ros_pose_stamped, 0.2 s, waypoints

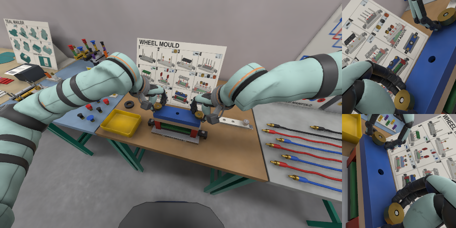R 441 -97 986, -1 -1 -100, 88 47 -2, 34, tips 13 17 104, 20 63 106, 5 63 106. L 483 53 986, 0 0 -100, -80 60 0, 33, tips 14 -16 104, 20 -62 105, 5 -63 105. Base. Head 1 39. Camera 180 1 1303, 64 1 -77, 1 -100 0
right_pose: {position: {x: 0.4406, y: -0.0965, z: 0.9864}, orientation: {x: -0.512, y: -0.859, z: 0.009, w: 0.002}}
right_gripper: {position: 0.0339}
right_thumb: {thumb_x: 0.0127, thumb_y: 0.0165, thumb_z: 0.1044}
right_index: {index_x: 0.0200, index_y: 0.0629, index_z: 0.1057}
right_middle: {middle_x: 0.0051, middle_y: 0.0631, middle_z: 0.1058}
left_pose: {position: {x: 0.4830, y: 0.0534, z: 0.9862}, orientation: {x: -0.445, y: 0.896, z: 0.001, w: 0.002}}
left_gripper: {position: 0.0335}
left_thumb: {thumb_x: 0.0138, thumb_y: -0.0162, thumb_z: 0.1042}
left_index: {index_x: 0.0196, index_y: -0.0620, index_z: 0.1051}
left_middle: {middle_x: 0.0052, middle_y: -0.0626, middle_z: 0.1051}
base: {forward: 0.0000, left: 0.0000, turn_left: 0.000}
head: {pan: 0.010, tilt: 0.676}

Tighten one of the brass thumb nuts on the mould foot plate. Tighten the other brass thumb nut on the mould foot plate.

right_pose: {position: {x: 0.4412, y: -0.0967, z: 0.9871}, orientation: {x: -0.306, y: -0.952, z: 0.003, w: 0.004}}
right_gripper: {position: 0.0342}
right_thumb: {thumb_x: 0.0129, thumb_y: 0.0170, thumb_z: 0.1045}
right_index: {index_x: 0.0200, index_y: 0.0619, index_z: 0.1057}
right_middle: {middle_x: 0.0051, middle_y: 0.0622, middle_z: 0.1058}
left_pose: {position: {x: 0.4831, y: 0.0532, z: 0.9868}, orientation: {x: -0.634, y: 0.774, z: 0.000, w: 0.001}}
left_gripper: {position: 0.0336}
left_thumb: {thumb_x: 0.0128, thumb_y: -0.0163, thumb_z: 0.1042}
left_index: {index_x: 0.0196, index_y: -0.0621, index_z: 0.1051}
left_middle: {middle_x: 0.0051, middle_y: -0.0619, middle_z: 0.1051}
base: {forward: -0.0001, left: 0.0001, turn_left: 0.000}
head: {pan: 0.012, tilt: 0.676}
